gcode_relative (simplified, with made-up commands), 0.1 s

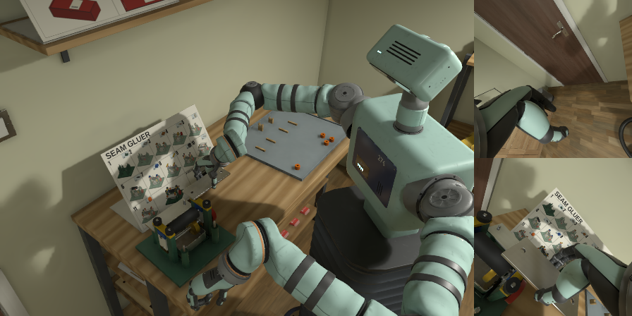R 487 -233 211, 0 -1 -100, 57 -82 1, 49, tips 13 8 105, 20 69 105, 5 69 105. L 558 233 293, 0 1 -100, -100 0 0, 20, tips 13 -16 104, 12 -62 105, 5 -36 62. Base. Camera 597 663 992, -18 -77 -61, -97 23 0

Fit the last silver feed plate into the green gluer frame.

T1 G91 G1 X7.9 Y21.7 Z-0.3 A0.0 B0.0 C0.0 S34.0
T2 G91 G1 X-0.2 Y0.3 Z0.0 A0.0 B0.0 C0.0 S20.2
